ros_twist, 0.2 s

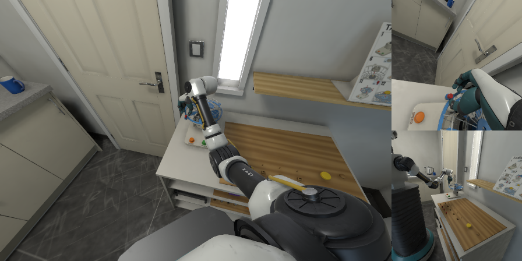R 619 -250 202, 2 3 -100, 90 44 3, 26, tips 15 26 124, 23 67 125, 6 68 125, -10 40 66, -21 39 60. Base. Head -26 47. Camera 72 -38 705, 60 -30 -74, -44 -90 1

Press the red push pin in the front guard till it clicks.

twist: {linear: {x: -0.004, y: -0.002, z: -0.036}, angular: {x: 0.03, y: -0.02, z: 0.00}}
gripper: {position: 0.026}
thumb: {thumb_x: 0.000, thumb_y: 0.000, thumb_z: 0.000}
index: {index_x: 0.000, index_y: 0.000, index_z: 0.000}
middle: {middle_x: 0.000, middle_y: 0.000, middle_z: 0.000}
ring: {ring_x: 0.000, ring_y: 0.000, ring_z: 0.000}
little: {little_x: 0.000, little_y: 0.000, little_z: 0.000}
cmd_vel: {linear: {x: 0.000, y: 0.000}, angular: {z: 0.00}}
head: {pan: 0.00, tilt: 0.00}
